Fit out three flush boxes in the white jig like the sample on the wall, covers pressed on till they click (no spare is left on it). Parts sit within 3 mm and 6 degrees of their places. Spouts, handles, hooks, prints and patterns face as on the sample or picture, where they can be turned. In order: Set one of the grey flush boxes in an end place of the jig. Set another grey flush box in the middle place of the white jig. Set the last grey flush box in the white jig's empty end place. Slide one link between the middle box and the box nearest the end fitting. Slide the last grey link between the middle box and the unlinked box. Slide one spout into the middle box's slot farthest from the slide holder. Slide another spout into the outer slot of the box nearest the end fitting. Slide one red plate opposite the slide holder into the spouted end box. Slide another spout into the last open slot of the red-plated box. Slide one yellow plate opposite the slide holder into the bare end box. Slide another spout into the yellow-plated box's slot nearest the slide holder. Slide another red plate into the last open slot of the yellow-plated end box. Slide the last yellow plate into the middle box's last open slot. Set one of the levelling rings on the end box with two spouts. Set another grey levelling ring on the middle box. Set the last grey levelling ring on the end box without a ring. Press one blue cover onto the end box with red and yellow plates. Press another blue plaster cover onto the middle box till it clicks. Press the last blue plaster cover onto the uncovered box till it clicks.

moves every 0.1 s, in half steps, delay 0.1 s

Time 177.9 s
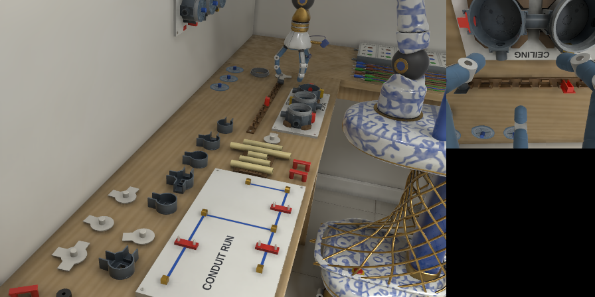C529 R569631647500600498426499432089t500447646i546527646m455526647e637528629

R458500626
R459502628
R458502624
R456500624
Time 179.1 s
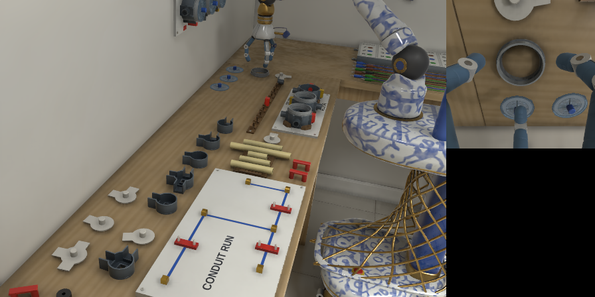C529 R548645706499600500426499432089t500447646i546527646m455526647e615559665

R500514498
hold
hold
R500522500t500505500i495497500m504498500
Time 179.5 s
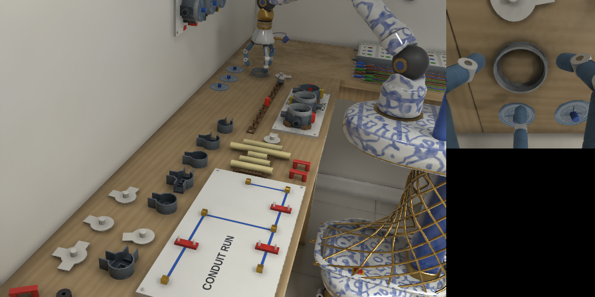C529 R548647706499600500426499432089t500447646i546527646m455526647e615560665

R502542500
R500534502t500505500m504498500
Rt500505500i496497500m504497500
R500500500t500505500i496497500m504497500
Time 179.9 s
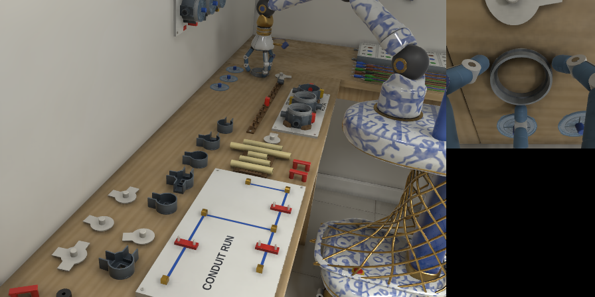C529 R548653706499600500426499432077t500454647i540523646m459524647e614562667

Rt500505500i496497500m504497500
Rt500505500i496498500m504498500
Rt500505500i496498500m505498500
Rt500505500i496498500m505498500
Rt500503499m504498499
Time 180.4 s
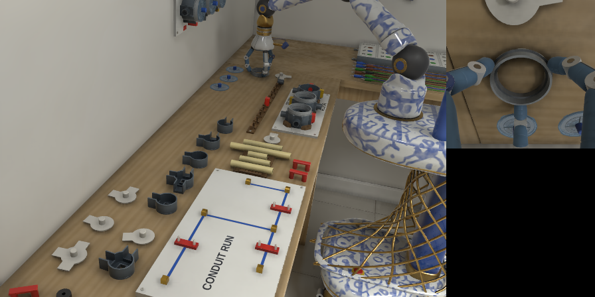C529 R548653706499600500426499432069t500459647i537521647m463522647e614562666

Rt500507498i489494497m510493497
Rt500512497i482490495m517489495
R500494500t500513497i482490495m517489495
R500468500m517491496
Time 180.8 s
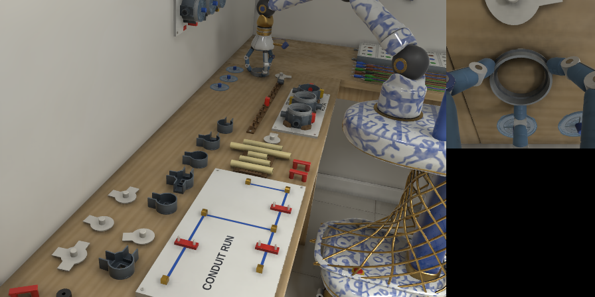C529 R548652706499600500426499432066t500459646i536520646m463520646e614562666

R500438498t500513497
R505418493
R511416483
R530438452
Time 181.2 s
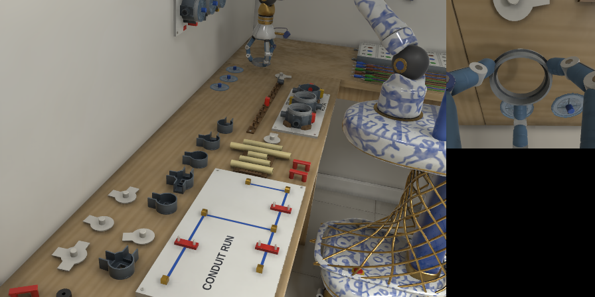C529 R549637705499600500426499432066t500460646i536520646m463520646e617555663

R550466419
R565484396
R570494388e562428435
R571500386498500498500
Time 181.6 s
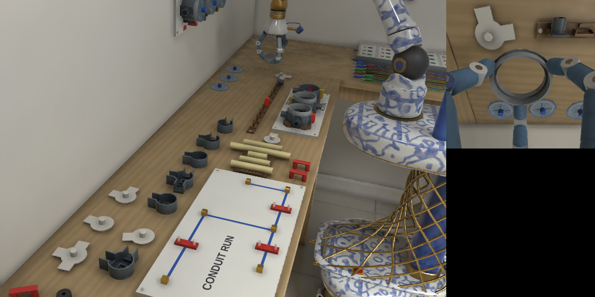C529 R561633685498600501426500432066t500460646i536520646m463520646e629539650

R571500386
R571500384
R571502384
R570506388
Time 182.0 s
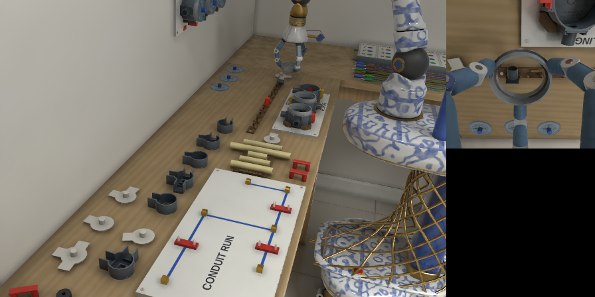C529 R576633662498600501426500432066t500460646i536520646m463520646e641528632

R565510396
R550524419
R532534448
R513526477
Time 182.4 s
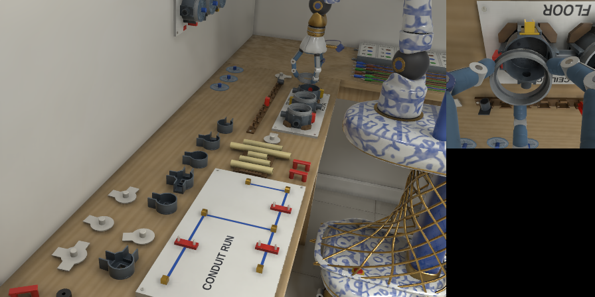C529 R587637645499600501426500432066t500460646i536520646m464520646e647524620

R505510493498500498500m518492496
hold
hold
R498506498500500498500
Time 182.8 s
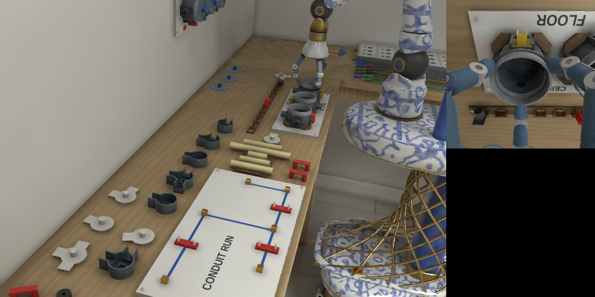C529 R588639644500600500426500432066t500460646i536520646m464521646e646525620

R498514498
R498518500
R500516500
R502518498
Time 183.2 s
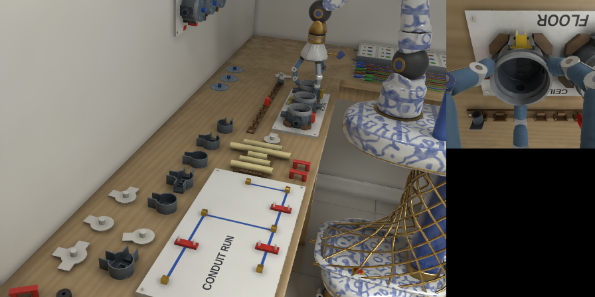C529 R587641644500600500426500432066t500460646i536520646m464521646e645525623

R500522498
R500518500m517490496
hold
R502516500
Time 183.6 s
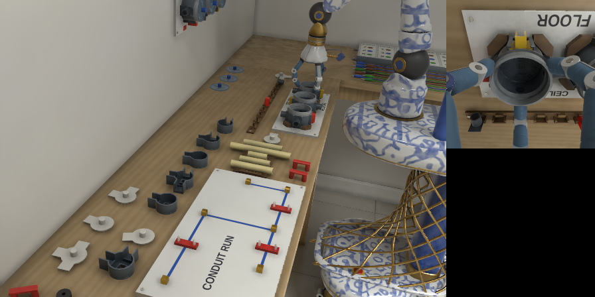C529 R587643644500600500426500432066t500459646i536520646m464520646e644525624

hold
Rt500510498i487494497m513493497
R500510500t500503500i496498500m505498500
R500506500t500499500i501500500m500500501
R500504500t500499500i501501500m499501500
Rt500498500i501501500m499501500
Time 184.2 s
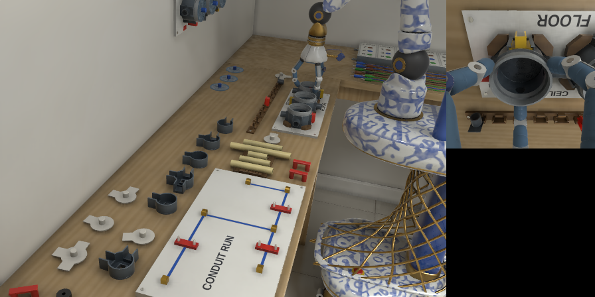C529 R587643644500600500426500432070t500457646i538520645m462521646e644525623

Rt500498500i502501500m498501500
Rt500494500i505503500m495503500
Rt500491500i507505501m493505501
R502498500t500492500i506505501m493505500
R502486500t500496501i502503501m497502501
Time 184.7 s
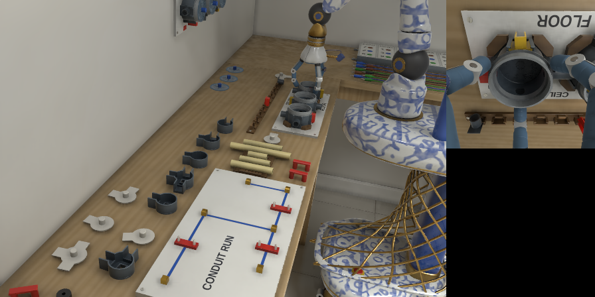C529 R587643644500600500426500432086t500449646i544525646m456525646e644525624

R500474502t500500501
R498466502t500501500m501499500
R500468500t500501500
R502480498
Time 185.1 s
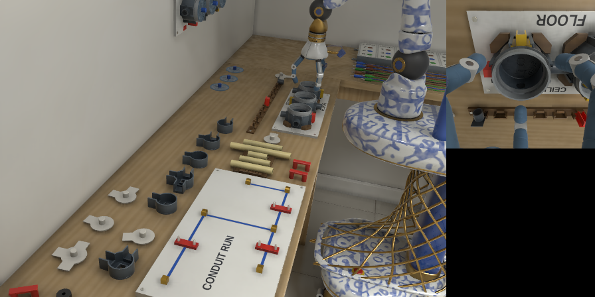C529 R587637644500600500426500432087t500449647i544526647m455526647e647524619

R500492500
hold
hold
R482482520502488500500t500503500i498499500m503499500
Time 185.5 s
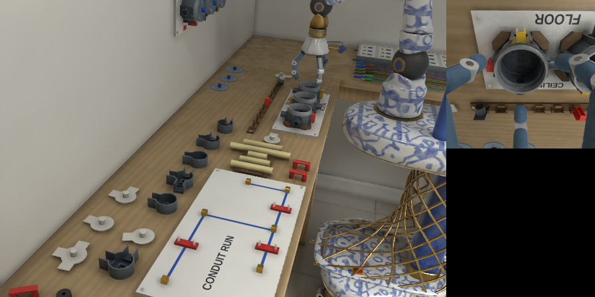C529 R587636644500600500426500432086t500449647i544526647m456525646e647524619

R461468545502476502500t500508500i493496500m507496500
R438474571503462503500t500512500i490494500m511494500
R421488589503450503500t500512500i490494500m510494500
R411496599505444503500t500512500i490494500m510494500e453536601
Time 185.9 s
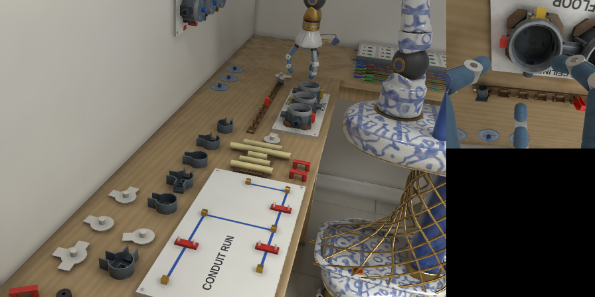C529 R578631654499600501442500419069t500458647i538522647m463521647e641527630

R412500601507444505500t500512500i489494500m510494500
R412502603508444507500t500513500i489494500m510494500
R410502602507444505500t500506500i490494500m509495500
R409502600509444504500t500506500i495497500m504497500
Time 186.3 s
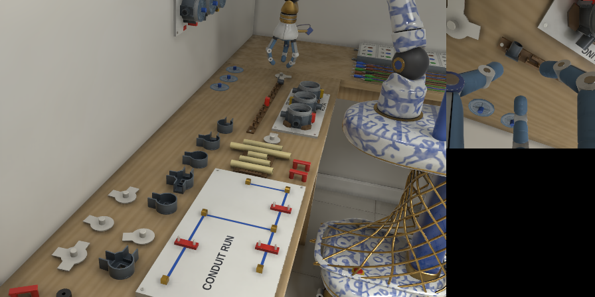C529 R556631678495600503484503401039t500474647i524514647m476514647e630538650

R409500600509444504500t500502500i499499500m501500500
R408500602509444504500t500506498i495497498m505497498
R410502602511444504500t500501500i498499500m502499500
R414504595511448504500t500504498i494497498m505497498
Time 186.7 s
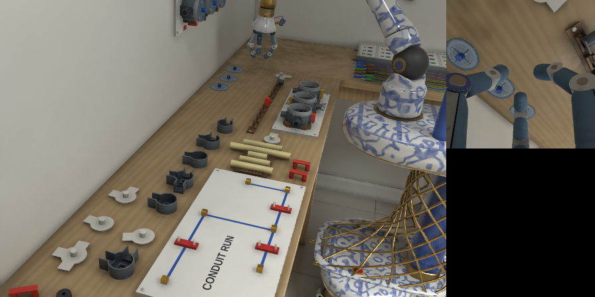C529 R540630696492600506519507402031t500478646i521512646m479512646e616556663

R420506585511452504500t500498501i501500501m499500501
R433528570509460502500i501500501m499500501
R450556552508470500500t500498501i502501501
R472568529506482501500
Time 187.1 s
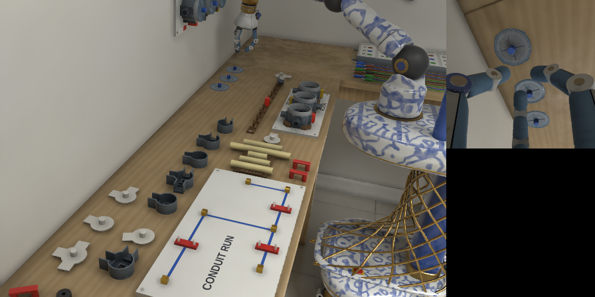C529 R525635713489599508549512413030t500477647i520511647m480511646e600580666

R486568511
R497548503
hold
R500502500
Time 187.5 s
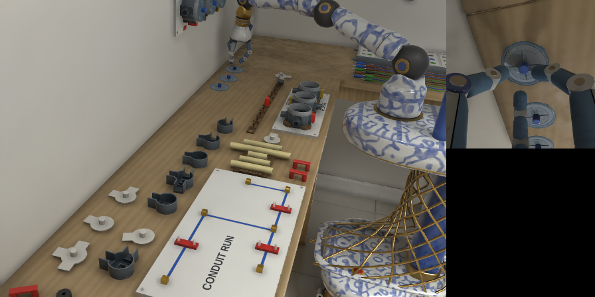C529 R522646715488599509553514416031t500477647i520512647m479512647e599584667

hold
hold
R500514500
R500536502
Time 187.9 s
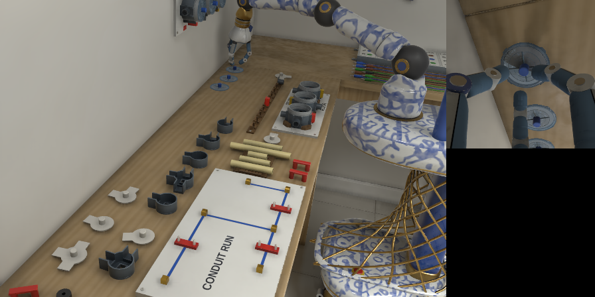C529 R522647715488599510553514416031t500477647i520512647m479512647e599584667

R501538504
hold
hold
R500500500
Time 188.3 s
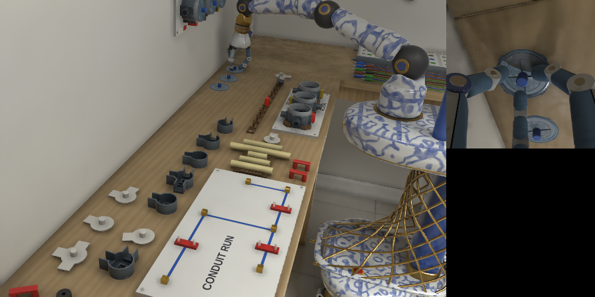C529 R522652716488599509553514416031t500477647i520511646m479512647e599586668

Rt500501500i499500500m502499500
Rt500505500i496498500m505498500
hold
Rt500505500i496498500m505497500
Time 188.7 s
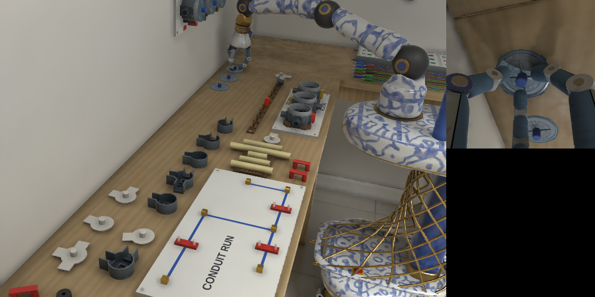C529 R522652716488599510553514416024t500480647i517510646m483510647e599585668

Rt500505500i496498500m505497500
Rt500505500i496498500m505497500
Rt500505500i496497500m505497500
Rt500505500i496497500m505497500
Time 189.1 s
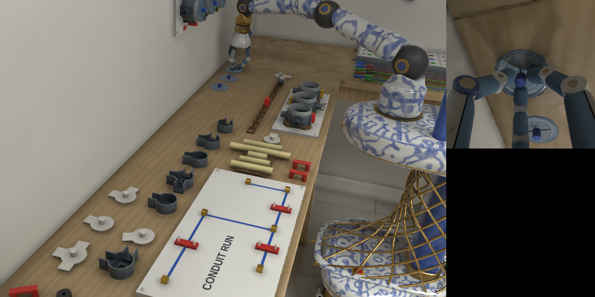C529 R522652716488599510553514416013t500486647i513508647m488507647e599585668

Rt500503500i496497500m505497499
Rt500501500i499500500m502498499
Rt500506497i493496496m508495495
Rt500511494i487493492m514492491
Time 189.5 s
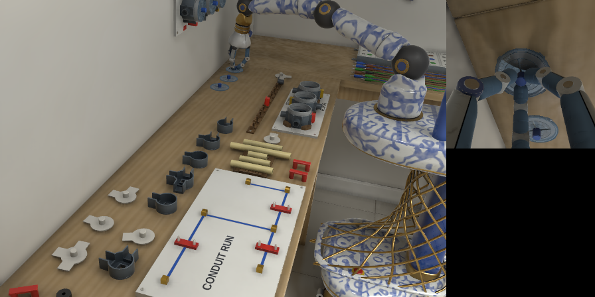C529 R522652716488599510553514416010t500487647i512507647m489507647e599585668

Rt500514492i483491489m518490488
Rm517490489
Rt500510495i487493493m513491492
Rt500508496i489494494m511492493
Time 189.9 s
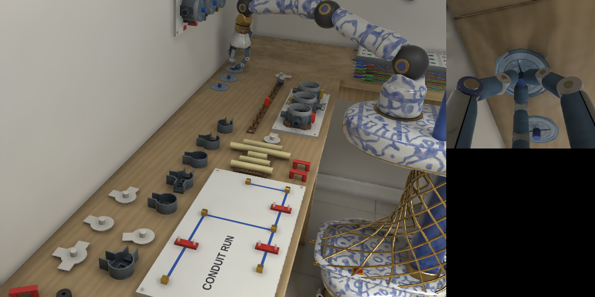C529 R522652716488599510553514416008t500488646i511506646m490506647e599586668

hold
hold
R500478500
R500446500
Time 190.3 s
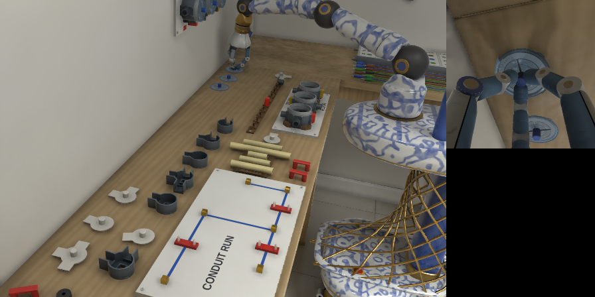C529 R522651716488599510553514416008t500488646i511506646m490506647e599585668

R500422498
R502414498498502500500
R513424485496520501500t500510495i488494493m512492493
R533444462492546502500t500512494i486493492m514491491
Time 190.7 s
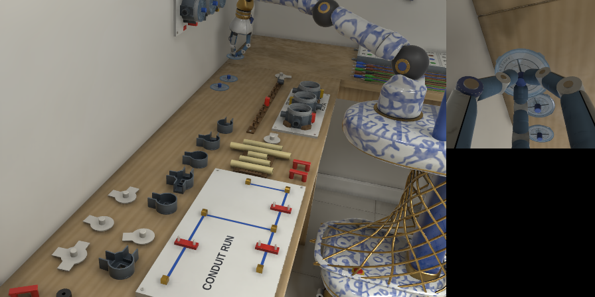C529 R524633714488599509544513411008t500488646i511506646m490506647e599581665

R553464443488570503500t500511495i487493493m513491492
R563482431486586501500t500512494i486493491m514490491e576394493
R568496426484594500500t500513493i484492490m516490490e566410481
R569500423484598500500
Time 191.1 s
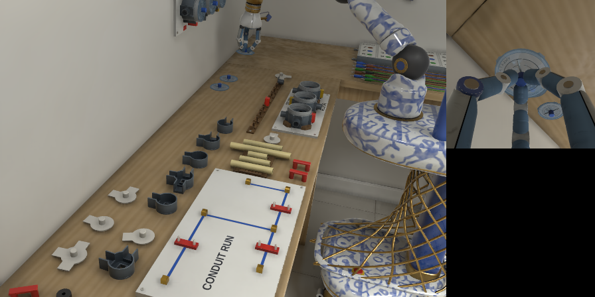C529 R535630701491599506493506400008t500488646i511506646m490506647e614558663

R569500423485598497500
R567500424487598495500
R567502424487598495500
R569500421489598494500
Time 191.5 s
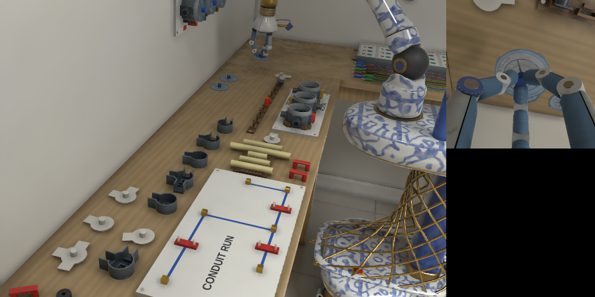C529 R549630686496600502430498429008t500488646i511506646m490506647e623543653

R569500421490600492500
R567500422490598490500
R567500424492598490500
R565500424494596489500
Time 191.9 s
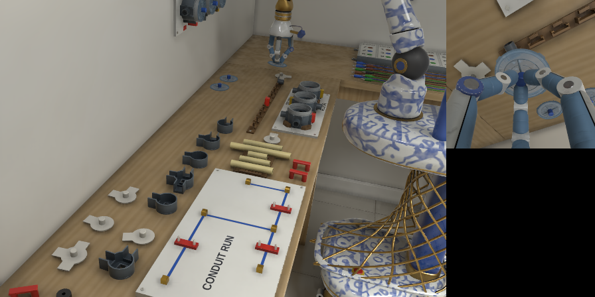C529 R564630670501600497400500492008t500488646i511506646m490506647e630533640

R565500422495598489500
R565500424495598487500
R567502424497598486500
R564506427497594484500
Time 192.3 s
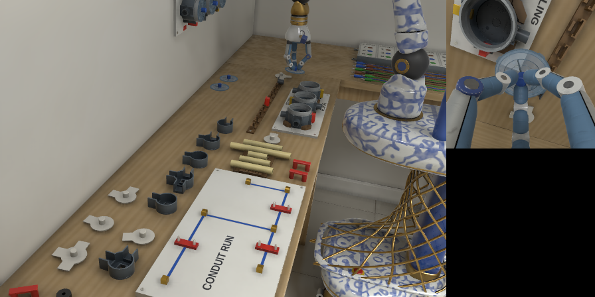C529 R578630654505600493419508558008t500488646i511506646m490506647e638527627

R554518437497578486500
R538530457500556490500
R521528475501532494500
R508514490
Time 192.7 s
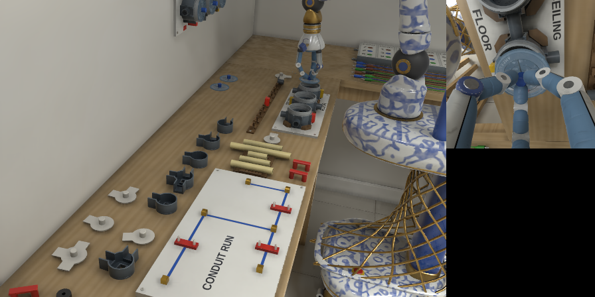C529 R587635644508599489453513587008t500488646i511506646m490506647e642526622

Rt500511495i487493493m513490492
Rt500509495i490494494m511492493
hold
R498504502
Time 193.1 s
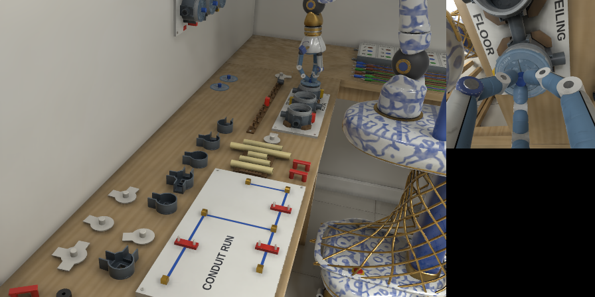C529 R587636644508599489453513587008t500488646i511506646m490506647e642526622

R498510502500498498500
R498514502
R498514500
R500508500
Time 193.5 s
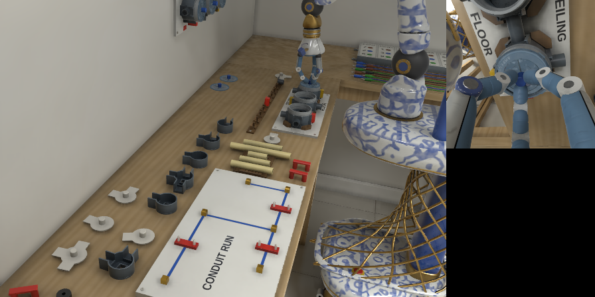C529 R587638644509599489452514587008t500487646i511506646m490505646e640526624

R500506500t500511495i488494493m512492493
Rt500512494i486493492m513491492
Rt500514493i485492491m515490491
hold
Rt500513494i486493492m514491492
Rt500506497i493496496m507495496
R500502500t500499500i500500501m500500501
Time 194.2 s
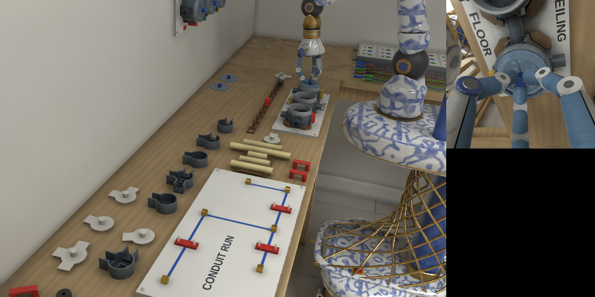C529 R587638644509599489452514587009t500486646i511505646m489505646e640526624

Rt500499500i501501500m499501500
Rt500499500i501501500m499501500
Rt500498500i502501500m498501500
Rt500497500i503502500m497502500
R502502498502500502500t500492500i508505501m491506501
R502500498505500505500t500494500i509507501m490507501
R502500498508500508500i510507502m489507501
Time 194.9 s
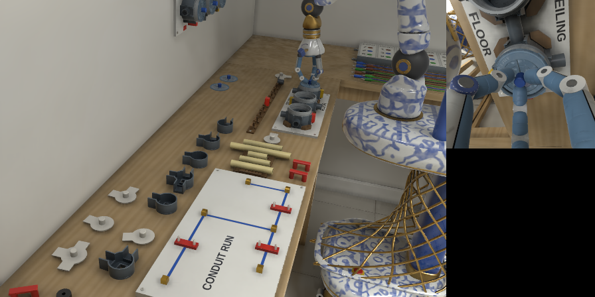C529 R587638644508599491452511587022t500479647i516508645m484509646e641526623

R502500498510500508500i509506502m492506501
R502498498510500508500i507505502m494504501
R502498498508500508500m499501501
R500500500506500507500m502499500
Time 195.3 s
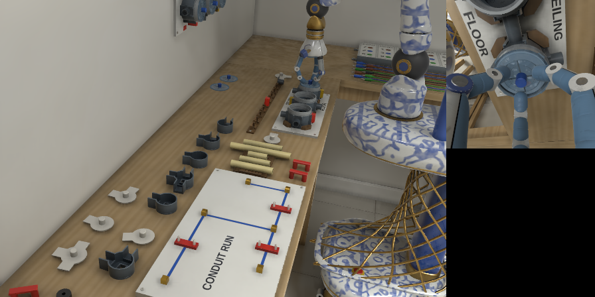C529 R587638644502600497451504587034t500478647i523513647m477514646e645525619

R500500500i498499500m504497500
R500500500502500500500i496497500
hold
Ri496497500
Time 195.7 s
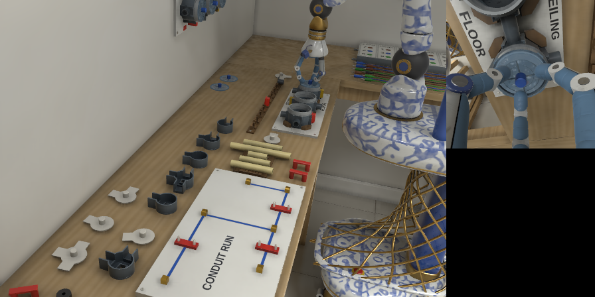C529 R587638644500600499451501587030t500478647i521513647m480511647e645525618

Rt500501500i498499500
Rt500505500i495497500m504498500
Ri495497500
Rt500505500i495497500m504498500
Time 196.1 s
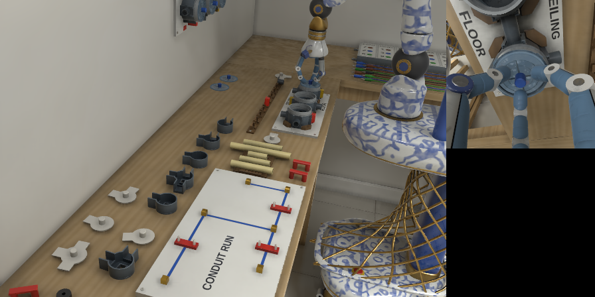C529 R587638644500600499451501587025t500480647i518511647m482510647e645525618

Rt500505500i495497500m505497500
Rt500505500i495497500
Rt500505500i495497500m505497500
R500500500t500501500i494497500m505497500
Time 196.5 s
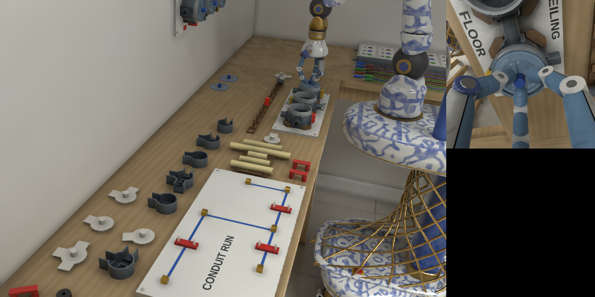C529 R587638644500600499451501587013t500486647i513507647m487508647e646525618

Ri494497499m501500499
Rt500502499i498499499m502499499
Rt500508496i493496495m509495495
Rt500513494i488493492m515491492
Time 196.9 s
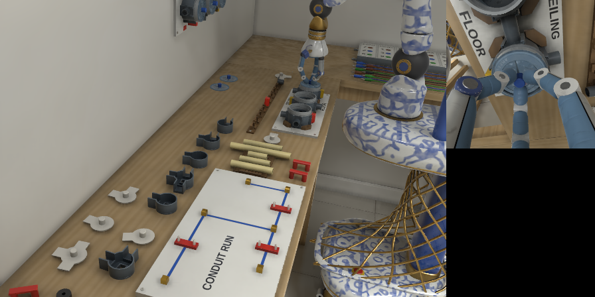C529 R587638644500600499451501587010t500487647i510506647m488507647e645525618

Rt500511495m514492493
R500506500
R500514500m512492493
R500524500i488493493m513492493
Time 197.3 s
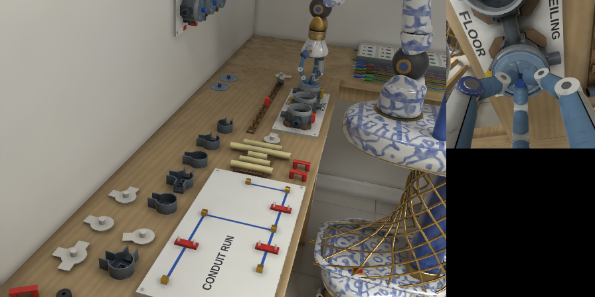C529 R587638644500600499451501587008t500488647i510505647m489507647e645525618

R500532500t500512494i486492491m515491491
R500532500t500513493i484491490m516491490
R500532500i483491490m517490490
R500532500t500513494
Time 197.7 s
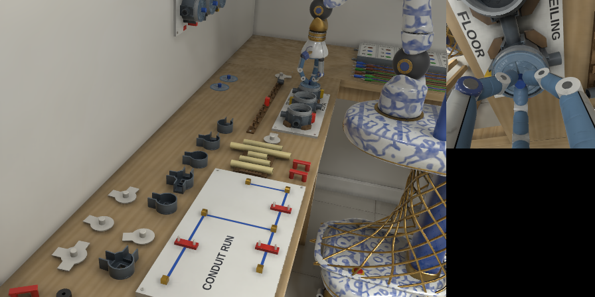C529 R587639644500600499451500587008t500488645i509506645m489507645e645525619

hold
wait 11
R500518500t500511495i486492492m514491492
R500506500t500505498i494496497m506496497
R502504500t500499500i500501500m500501500
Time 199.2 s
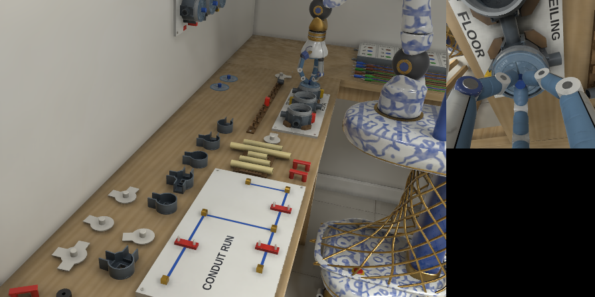C529 R587638644500600499451501587008t500488646i510506646m489507646e645525619

R502504500i501501500m499501500
Rt500498500i501501500m499501500
Rt500498500i502501500m498501500
Rt500495500i505503500m496502500
R500502500t500491501i509505501m492504501
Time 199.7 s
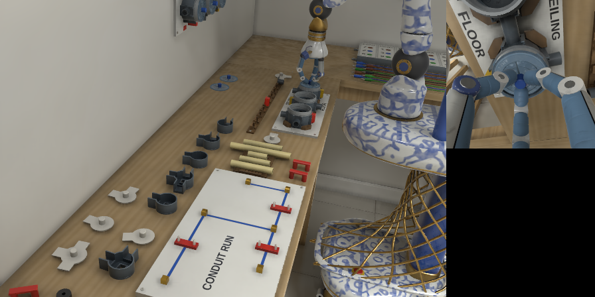C529 R587638644500600499451501587013t500486645i512507645m487508645e645525618

R500490500t500490501i510505501m491504501
R500478500t500490501i509505501m492504501
R500470500t500497501i503502501m498501501
R500470500t500501500i499500500m501499500
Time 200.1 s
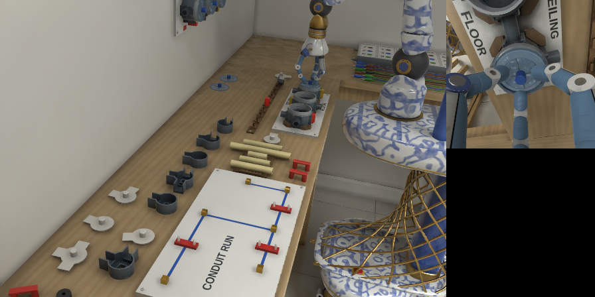C529 R587634644500600499451501587034t500475647i521512646m479512646e647524617

R500482500t500503500i498499500
hold
hold
hold
R479484515500496500500t500499500i501500500m499501500
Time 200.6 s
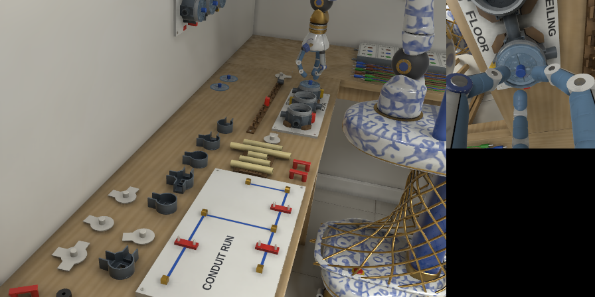C529 R587632644500600499451501587029t500478646i520511646m480511646e648524616

R455470530500492502500
R427476549500488502500
R409488559500484502500
R398498567500482502500e428530573
